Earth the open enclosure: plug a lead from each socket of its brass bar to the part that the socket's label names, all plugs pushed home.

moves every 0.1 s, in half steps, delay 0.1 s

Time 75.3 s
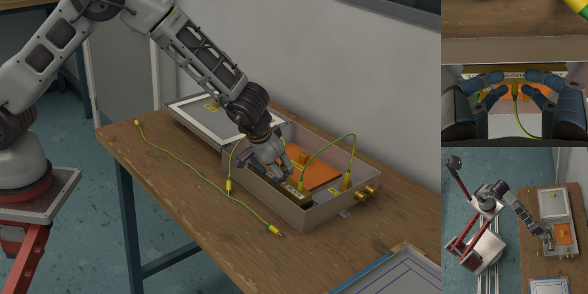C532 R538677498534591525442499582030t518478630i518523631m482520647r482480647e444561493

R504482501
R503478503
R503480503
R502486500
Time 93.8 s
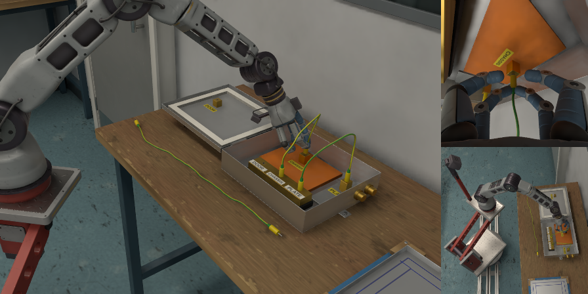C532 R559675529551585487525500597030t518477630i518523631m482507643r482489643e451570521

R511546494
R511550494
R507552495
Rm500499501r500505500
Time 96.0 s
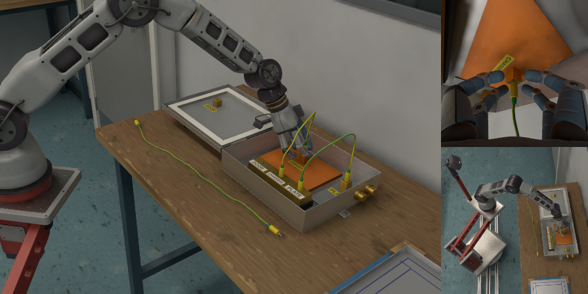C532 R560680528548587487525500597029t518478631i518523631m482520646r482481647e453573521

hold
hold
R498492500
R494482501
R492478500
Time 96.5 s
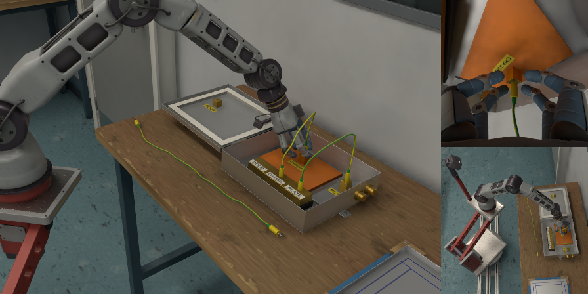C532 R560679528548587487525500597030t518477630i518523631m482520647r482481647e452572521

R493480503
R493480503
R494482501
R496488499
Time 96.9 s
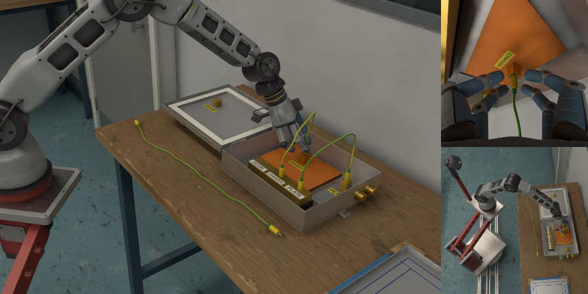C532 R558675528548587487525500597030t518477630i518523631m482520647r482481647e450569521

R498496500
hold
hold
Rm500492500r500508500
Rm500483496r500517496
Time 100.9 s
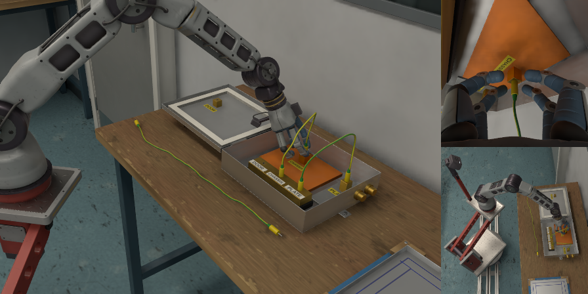C532 R559679528548587487525500597030t518477630i518523631m482521646r482479646e452571521

Rm500499500
hold
R498496502
R487478512
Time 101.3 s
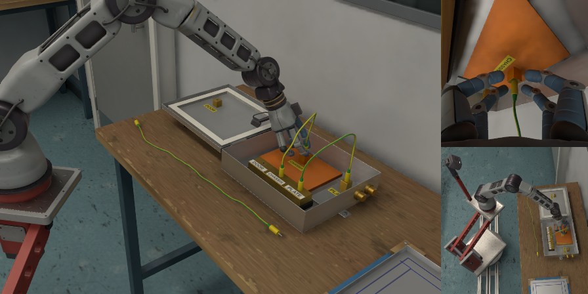C532 R559679528548587487525500597029t518478630i518523631m482520646r482480647e452571521

R477456522
R465436531
R457422538
R452412541
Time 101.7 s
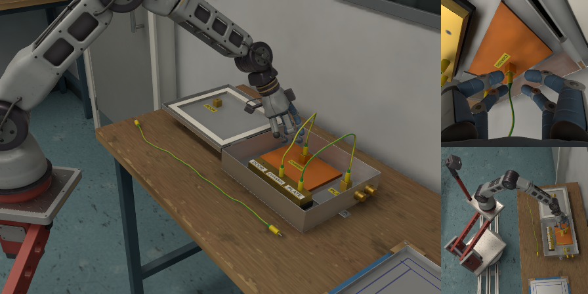C532 R553668533548587487525500597030t518477630i518523631m482520646r482480647e446565522

R451410538
R450408534502502502500
R448408523
R448416493501502504500
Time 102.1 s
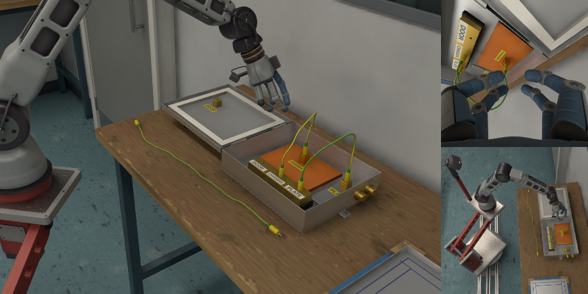C532 R541646541547587487526500597030t518478630i518523631m482520646r482480647e429552523

R452428459501504506500
R463456424502506509500
R474482404502506509500
R480502393501506506500
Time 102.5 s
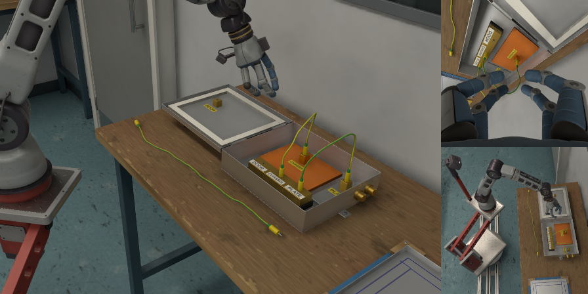C532 R533636530543589487529500596030t518478630i518523631m482520646r482480647e421546518

R485510392501506506500
R485520392503506507500
R486530395503506507500
R488538397501506506500
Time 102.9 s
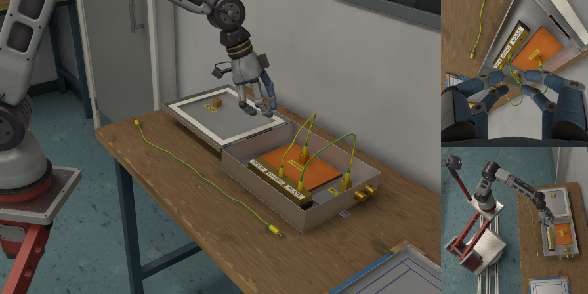C532 R529639507539591487533499594030t518477630i518523631m482520646r482480647e418544509

R489548401501506506500
R489558408501506506500
R491566412501504506500
R494572417501504504500
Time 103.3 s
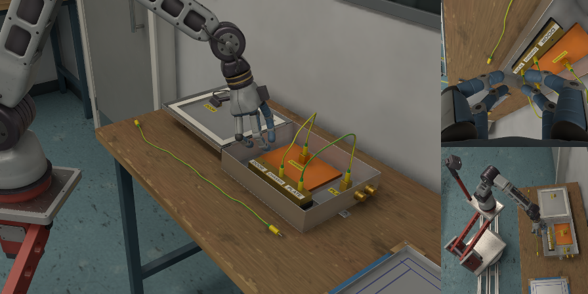C532 R526650487534593487537500593030t518477630i518523631m482520646r482480647e422545502

R495574421501504504500
R493578429501504504500
R494578435501504504500
R497572448501504504500
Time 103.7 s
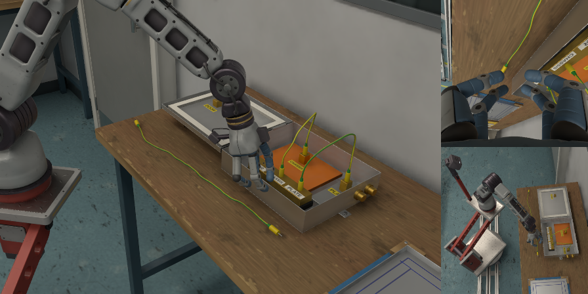C532 R524669469530595487540500592030t518477630i518523631m482520646r482480647e432552492

R498562463502504502500
R498550479
R499540487
R501522496
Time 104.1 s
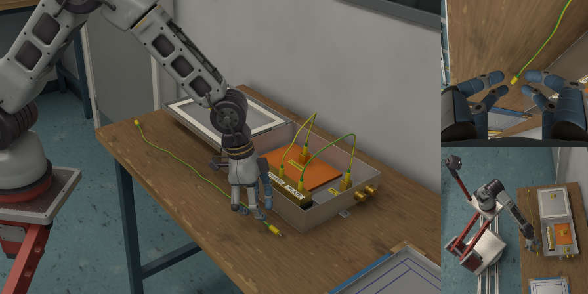C532 R524680463529595487541500591030t518477630i518523631m482520646r482480647e438557488

hold
hold
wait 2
R502510502
R503522505500500502500
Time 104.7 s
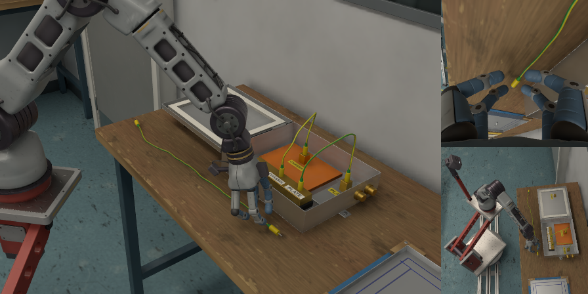C532 R524681463529595487541500591030t518477630i518523631m482520646r482480647e439558488

R505530505
R505530503
R497524497
R488516491
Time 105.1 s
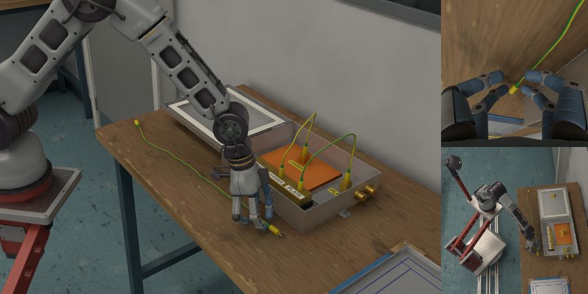C532 R525687464528595487541500591030t518477630i518523631m482520646r482480647e442561488

R479508485
R475502482
R472500480
R476498480
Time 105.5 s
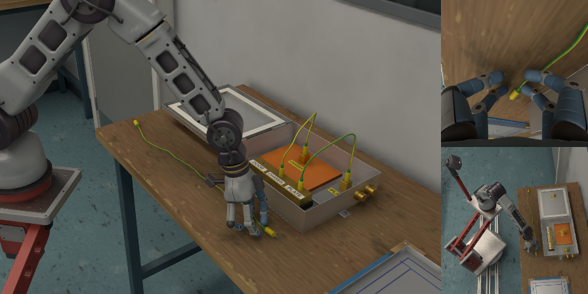C532 R520688461528595487541500591030t518477630i518523631m482520646r482480647e440560486

R482486488
R493476496
R498472500
R502476500
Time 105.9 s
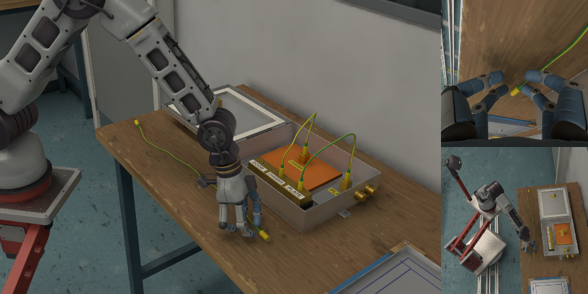C532 R517686458528595487541500591030t518477630i518523631m482520646r482480647e437557485

R502486500
hold
hold
hold
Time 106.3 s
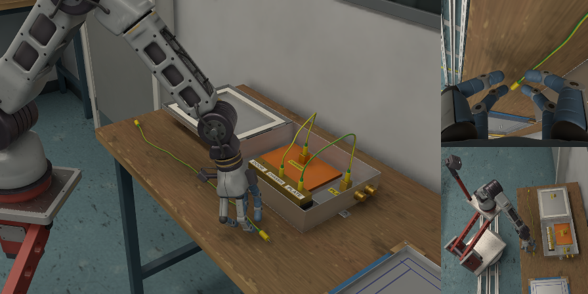C532 R517682458528595487541500591030t518477630i518523631m482520646r482480647e436556486

hold
R498482502501492504500
R494466501504484509500
R494462499506478511500
R495472497505472515500
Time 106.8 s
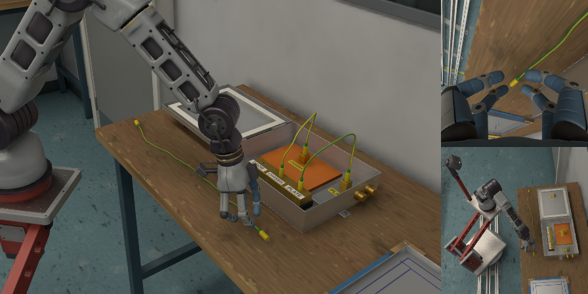C532 R516678459525596491534500594030t518477630i518523631m482520646r482480647e434555486

R498480498504468519500
R501488496504466519500
R501492496502468519500
R501494494502468519500
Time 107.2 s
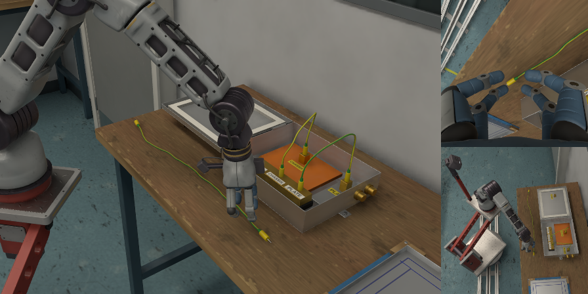C532 R516674458513599498511500599030t518477630i518523631m482520646r482480647e435556484

R503498497500468520500
R505500495498468520500
R505500497498466520500
R505500497496466520500
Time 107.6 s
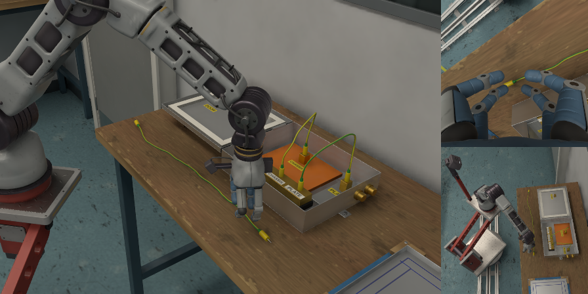C532 R516673457497600499483500599030t518477630i518523631m482520646r482480647e441562482

R506502499494468517500
R506502499494468517500
R506502499494468519500
R506502499492468519500
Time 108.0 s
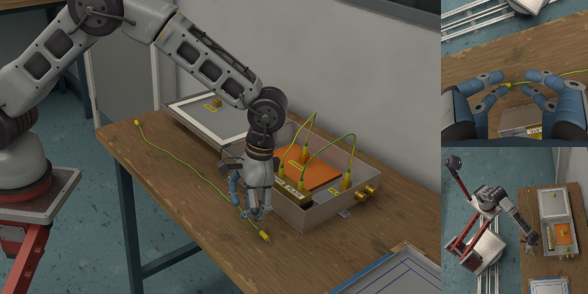C532 R517674457484598493460500592030t518477630i518523631m482520646r482480647e447567484

R506502501490468516500
R506502501490468516500
R507502504488468516500
R508500502487466514500
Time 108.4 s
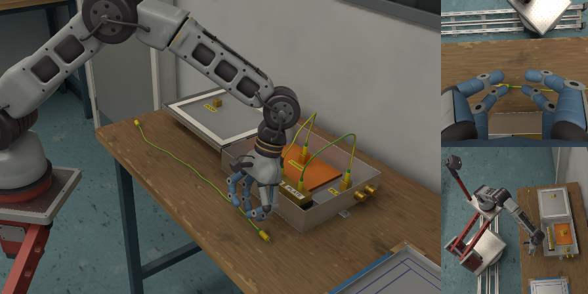C532 R518674457476596483441500581030t518477630i518523631m482520646r482480647e451570486

R507498504487466514500
R505498503487468514500
R505498505485468513500
R505498505483468511500
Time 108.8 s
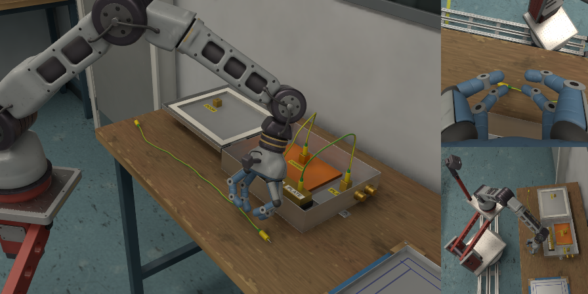C532 R519673457473590465421500561030t518477630i518523631m482520646r482480647e454573492

R505498507483466511500
R505498505484466509500
R505498507484468509500
R505496507482468506500
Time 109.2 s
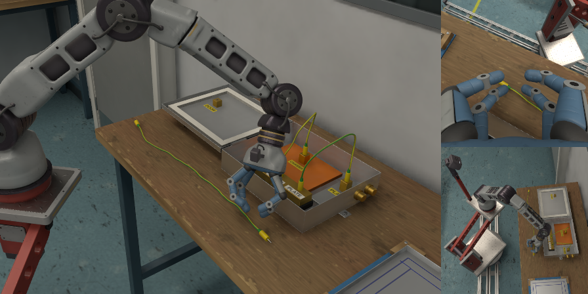C532 R521673457478583448408500540030t518477630i518523631m482520646r482480647e454572497

R504496509482466506500
R503494507483466504500
R503496507481468504500
R501496506481468502500
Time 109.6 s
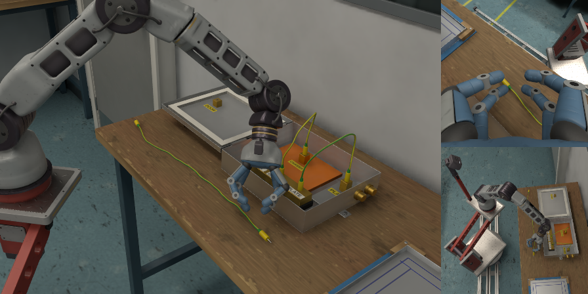C532 R521672458488575435402500519030t518477630i518523631m482520646r482480647e453570501

R502496509481466502500
R501496506482466500500
R501498506482468498500
R501498504482468498500
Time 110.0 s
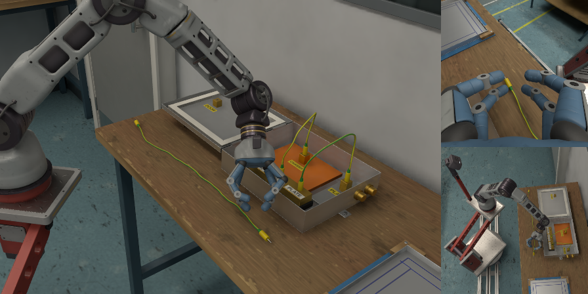C532 R522671460505566425400500494030t518477630i518523631m482520646r482480647e450567506

R501502504480466498500
R501502504480466496500
R502504502483468494500
R502508498485470493500
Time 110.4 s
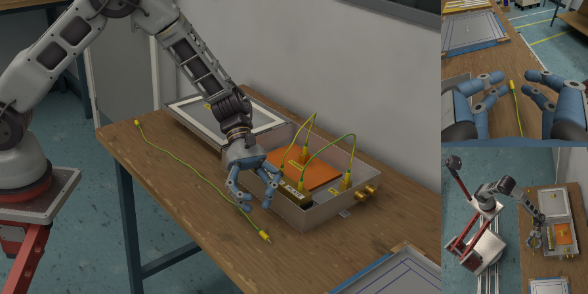C532 R523671460525554420405500470030t518477630i518523631m482520646r482480647e447564508

R503514497485474493500
R503516495489478495500
R506520493491482496500
R506518491493486496500
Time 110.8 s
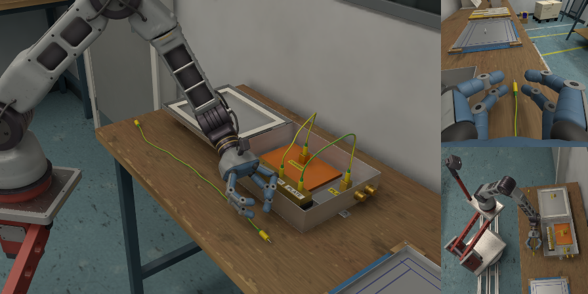C532 R524673460542546422412500453030t518477630i518523631m482520646r482480647e447564508

R503514497
hold
R500500500
hold
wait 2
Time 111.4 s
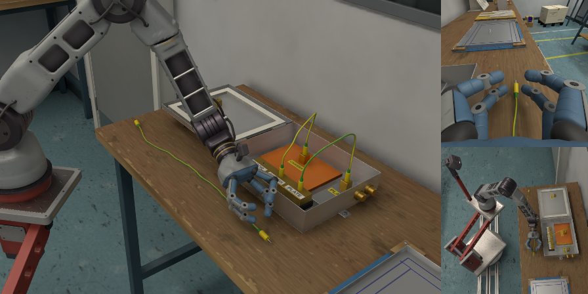C532 R525676459546543422414500449030t518477630i518523631m482520646r482480647e449566507

R501510494
R504520491
R507526487498502498500
R507526487
R507526487
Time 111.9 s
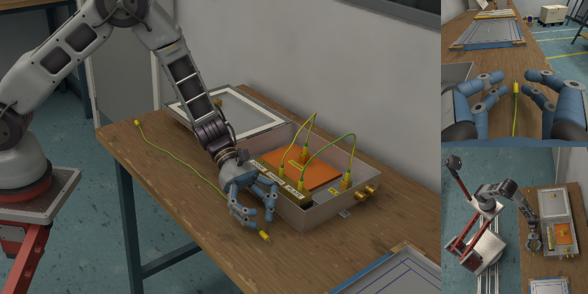C532 R525679457546543422414500449030t518477630i518523631m482520646r482480647e452569506

R505522489
R504520493
R503514497
hold
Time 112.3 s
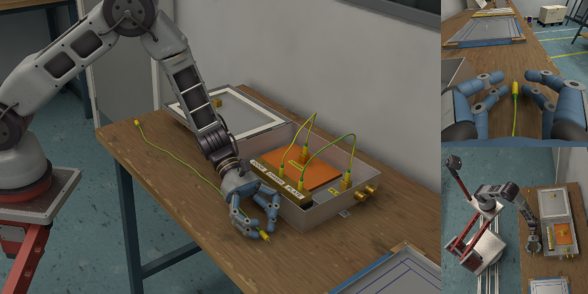C532 R527684455546542422414500450030t518477630i518523631m482520646r482480647e456574504

R500502500
hold
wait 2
Rm500483497r500517497
hold
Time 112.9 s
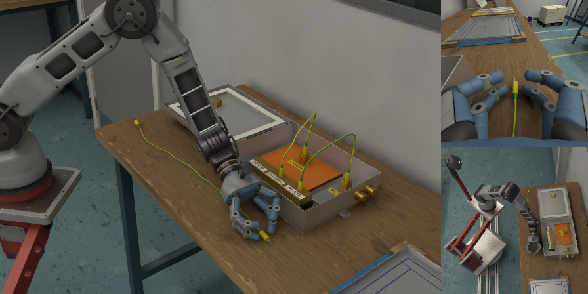C532 R527685455546542422414500450030t518477630i518523631m482519646r482481647e456574504

Rr500515497
Rm500484494r500516494
Rm500481492r500519492
hold
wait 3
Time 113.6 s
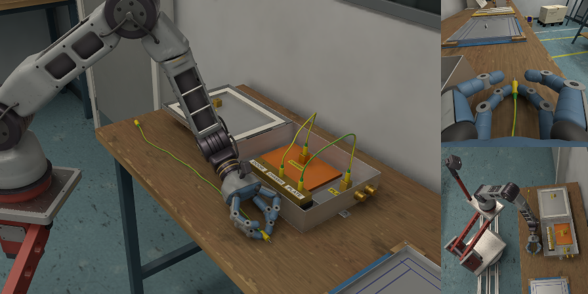C532 R527685455546542422414500450030t518477630i518523631m482511647r482489647e456574504

R497476505503506503500
R495450513509512506500
R496436520517518508500
R495436523522522511500
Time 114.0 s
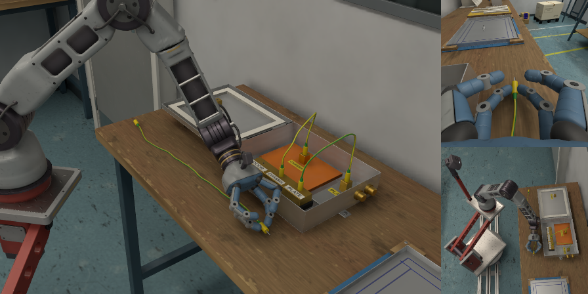C532 R526677457538549421410500457030t518477630i518523631m482511647r482489647e450567506

R494440525526526512500
R494448525528526510500
R496456526529526508500
R494458527529528506500
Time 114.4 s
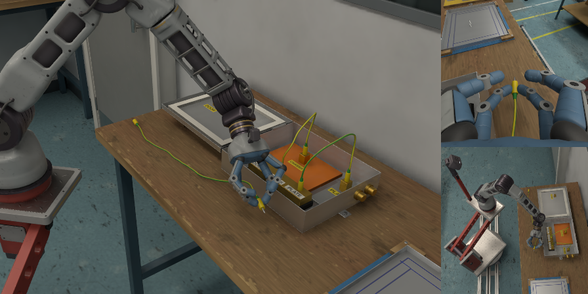C532 R524665463520566427403501474030t518477630i518523631m482511647r482489647e443560506

R496462528529528506500
R494464525527526506500
R496468528528526504500
R496466530530526502500
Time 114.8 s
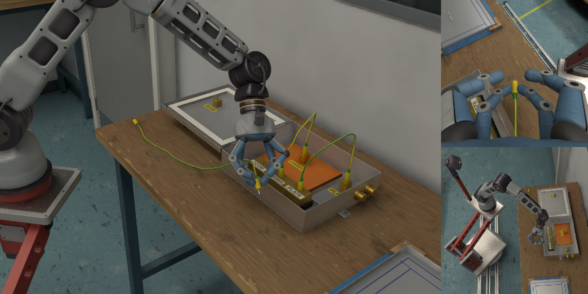C532 R523658469504580440400501494030t518477630i518523631m482511647r482489647e440558505

R496466530531526501500
R496468530529528498500
R495470532527528498500
R497470534528526496500
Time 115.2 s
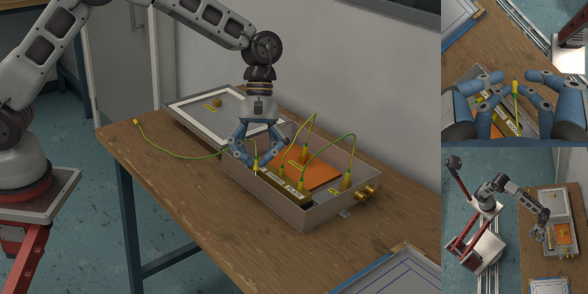C532 R522652475496590457401501512030t518477630i518523631m482511647r482489647e439557504

R496472536530526494500
R498474536528526494500
R500474537528526494500
R502478539528526492500
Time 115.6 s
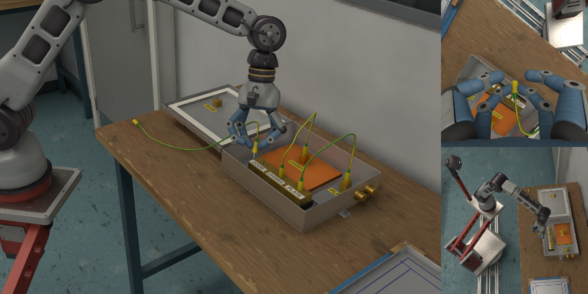C532 R522646484494597477405501531030t518477630i518523631m482511647r482489647e437555502

R502480539527526489500
R504484540525526487500
R506486540525526487500
R505490542526526485500
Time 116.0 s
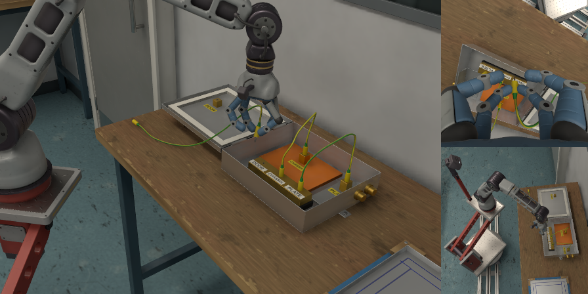C532 R523642493499600497413501549030t518477630i518523631m482511647r482489647e433553501

R505496542524526485500
R507498542524526483500
R509508543522526482500
R508514541523526480500
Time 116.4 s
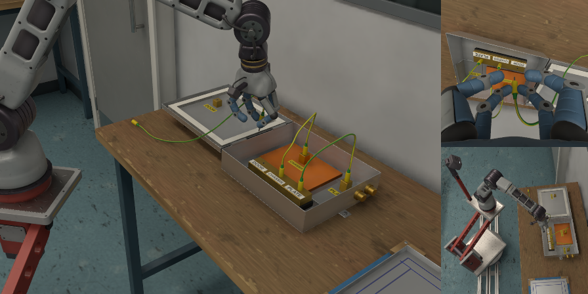C532 R525641503512598513424501566030t518477630i518523631m482511647r482489647e429549500

R509536541521526480500
R508554539519524480500
R506580530514518485500
R503592515511514488500
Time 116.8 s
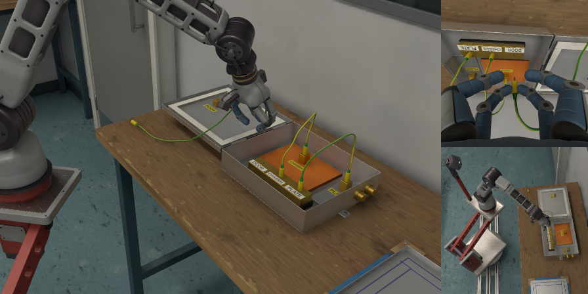C532 R527650511529593523438500578030t518477630i518523631m482511647r482489647e425547501

R502588509
R500572502503504497500
R500558502
R500542500
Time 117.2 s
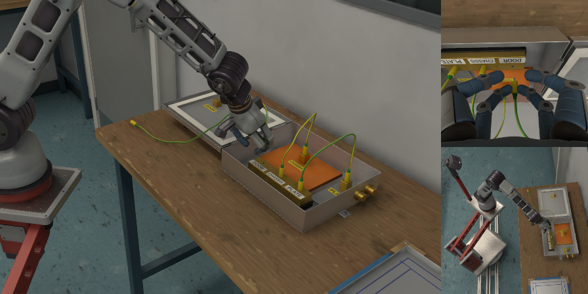C532 R527668513534591524442500582030t518477630i518523631m482511647r482489647e431551501

R502522500
hold
hold
hold
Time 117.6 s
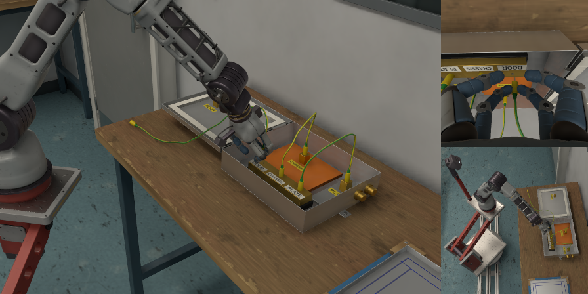C532 R527672513535591524442500582030t518477630i518523631m482511647r482489647e434553501

hold
hold
hold
hold
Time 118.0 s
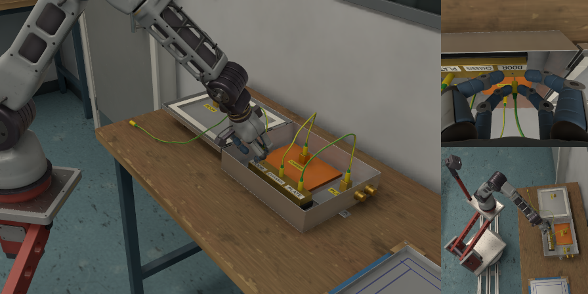C532 R527672513535591524442500582030t518477630i518523631m482511647r482489647e434553501

hold
R499502494
R498502489
R498502491
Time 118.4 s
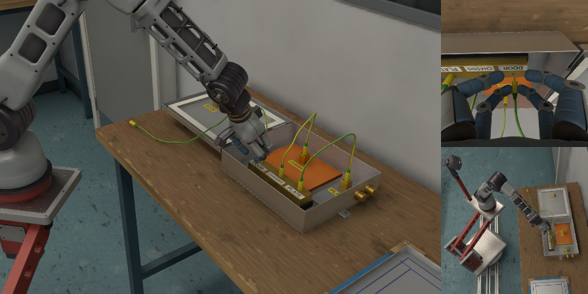C532 R527672512535591524442500582030t518477630i518523631m482511647r482489647e434553501

hold
hold
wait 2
R500506500500500498500
R500510500
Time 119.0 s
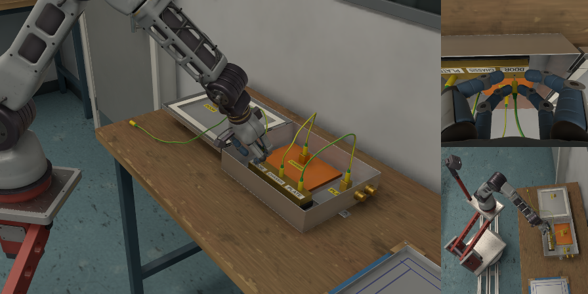C532 R527672511535591524442500582030t518477630i518523631m482511647r482489647e434553501

R502508502
R503504503
R503504503
R503504503
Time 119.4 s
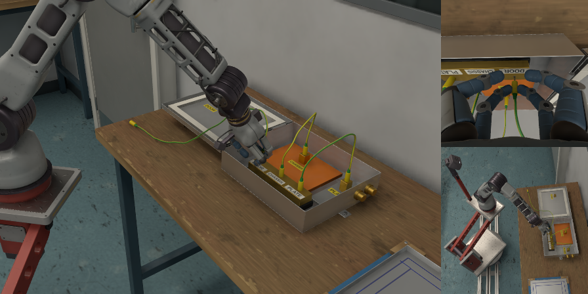C532 R528674512535590525442500582030t518477630i518523631m482511647r482489647e435554501

hold
hold
R500502500
R500506500
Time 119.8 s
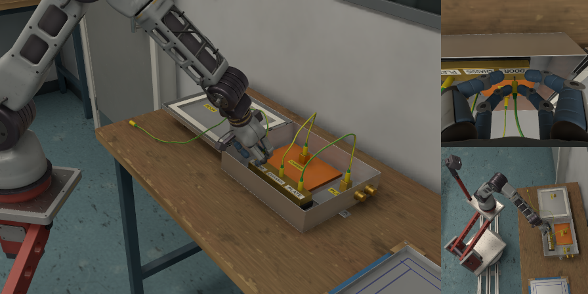C532 R528674512535590525442500582030t518477630i518523631m482511647r482489647e436554501

R498510500
R498510500
R500512500
R500512500
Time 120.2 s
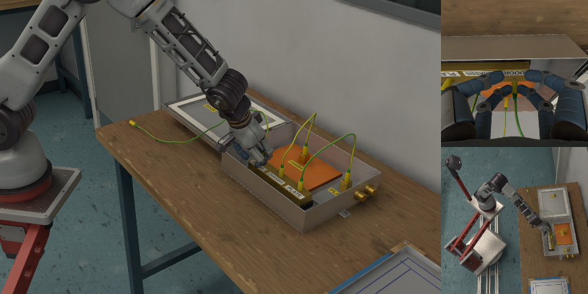C532 R528675512536590525442500582030t518477630i518523631m482511647r482489647e436555501

R500510500
hold
hold
hold
